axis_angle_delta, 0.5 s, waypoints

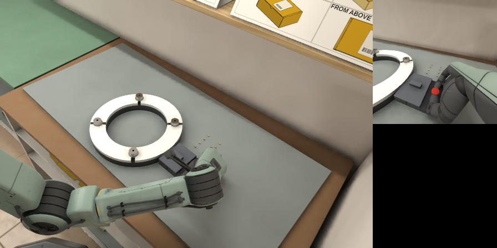R 575 -242 788, -1 47 -88, 100 1 0, 7, tips 23 37 128, 24 72 131, 8 54 76, -14 51 67. Base. Camera 168 -549 1510, 53 45 -72, 68 -73 5

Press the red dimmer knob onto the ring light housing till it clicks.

position: -0.1 0.1 0.2; rotation: 0.30 0.39 0.87 0.1; gripper: 1.0; thumb: 0.0 -0.2 0.0; index: 0.0 0.2 0.0; middle: 0.0 -0.1 0.1; ring: 0.0 -0.1 0.1
base: 0.0 0.0 0.0
